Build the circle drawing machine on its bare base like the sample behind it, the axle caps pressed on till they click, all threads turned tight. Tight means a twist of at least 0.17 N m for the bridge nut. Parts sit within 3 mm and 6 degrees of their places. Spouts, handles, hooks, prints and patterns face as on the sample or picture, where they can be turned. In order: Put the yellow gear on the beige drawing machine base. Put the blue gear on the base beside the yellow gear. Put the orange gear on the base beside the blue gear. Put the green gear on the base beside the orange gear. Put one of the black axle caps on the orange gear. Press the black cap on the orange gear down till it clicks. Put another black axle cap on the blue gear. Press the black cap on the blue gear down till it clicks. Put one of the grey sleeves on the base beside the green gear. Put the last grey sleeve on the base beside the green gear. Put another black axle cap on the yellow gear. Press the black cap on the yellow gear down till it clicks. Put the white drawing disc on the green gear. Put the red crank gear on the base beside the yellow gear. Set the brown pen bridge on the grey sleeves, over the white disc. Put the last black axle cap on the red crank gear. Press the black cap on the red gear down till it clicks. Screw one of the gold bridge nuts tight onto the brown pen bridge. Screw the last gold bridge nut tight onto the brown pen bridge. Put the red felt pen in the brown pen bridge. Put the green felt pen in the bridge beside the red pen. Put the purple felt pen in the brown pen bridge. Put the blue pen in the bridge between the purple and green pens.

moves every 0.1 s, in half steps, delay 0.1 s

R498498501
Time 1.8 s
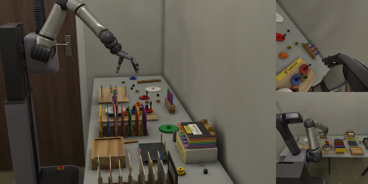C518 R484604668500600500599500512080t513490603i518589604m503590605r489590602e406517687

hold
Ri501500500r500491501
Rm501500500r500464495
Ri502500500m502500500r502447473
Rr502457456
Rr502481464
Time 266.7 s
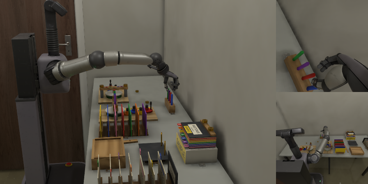C518 R543634683500600501593499537024t512521604i520558605m506558605r492534555e449587659

R497538502t500503501i500494500m500495500
R497528502i500494500m500495500
Rt500503500i500494500m500495500
Rt500506500i500494500m500495500
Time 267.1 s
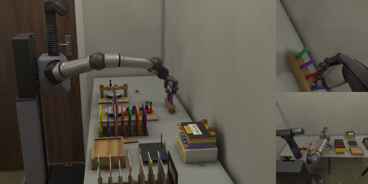C518 R543640683500600501593500537013t512525605i520550606m506551605r492534555e449589658

Rt500506500i500494500m500495500
Rt500505500m500495500
Rt500503499i499497499m500499499
Rt501508497i498496498m499497498r500500499
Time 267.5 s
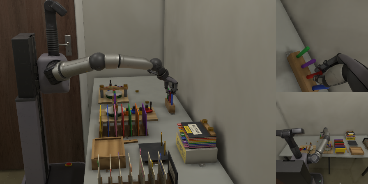C518 R543641683500600501593499537005t512528605i521545606m506547606r492534555e449589658

R499496503t501511496i498496498m499496497r500500497
R499480503
R498458501t501507498m500496498
R498424501r500500498
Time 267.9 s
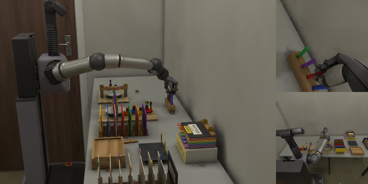C518 R543641683500600501593500537003t512530604i520544606m505547605r492534553e449589658

R497398502r500500498
R497380502r500500498
R497378502
R497394502r500501498
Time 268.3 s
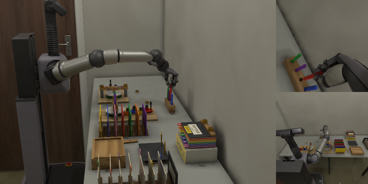C518 R543627683500600501593499537003t512530604i520544606m505547605r492534551e448585660

R497416502
R497448502
hold
R498490501
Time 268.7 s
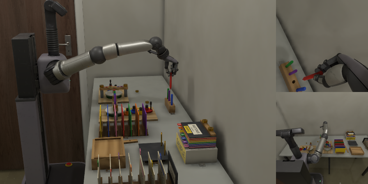C518 R543613683500600501593499537003t512530604i520544606m505547605r492535549e449582666

hold
hold
hold
B500495500
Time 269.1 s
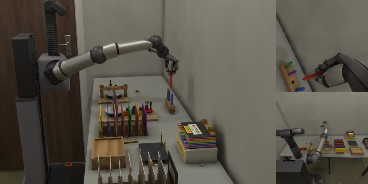C518 R543612683500600501593499537003t512530604i520544606m505547605r492535549e449582666

B499483500
B497467500
R497500492500500500500 B496455499
B496451499
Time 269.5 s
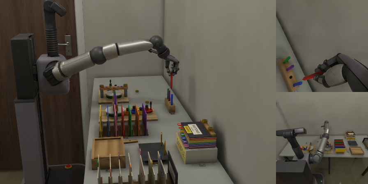C518 R543611675500600500593500537003t512530604i520544606m505547605r492535549e449582660

R498498497 B496455499
B497468500
B499485500
Rt500507498
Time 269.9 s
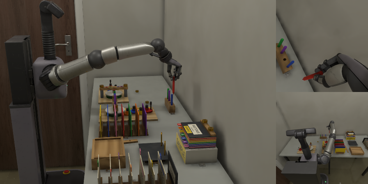C518 R544612656500600501593499537003t512530604i520544606m505547605r492535549e450582641

hold
hold
hold
hold
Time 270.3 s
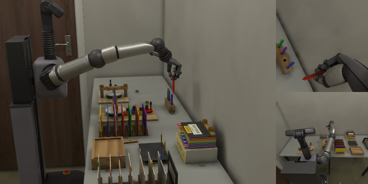C518 R544611657500600500593500537003t512530604i520544606m505547605r492535549e450582641

hold
hold
R493482504500498500500
R485468510500494500500
